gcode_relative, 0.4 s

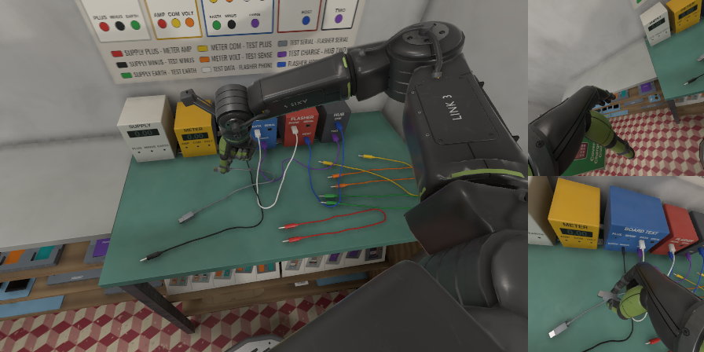R 513 -164 109, -5 38 -92, 64 -70 -32, 4, tips 15 32 124, 16 56 125, 6 45 63, -10 42 56, -22 42 51. L 332 327 258, 0 0 -100, -100 0 0, 96, tips 15 12 123, 21 -106 124, 4 -106 125, -13 -107 122, -28 -104 102. Base. Head -29 49. Camera 90 -36 575, 57 -32 -76, -49 -87 0

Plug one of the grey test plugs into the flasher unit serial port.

T1 G91 G1 X-8.7 Y-70.8 Z15.8 A-1.0 B-2.2 C-22.4 S0.0
T2 G91 G1 X-0.3 Y-0.4 Z0.2
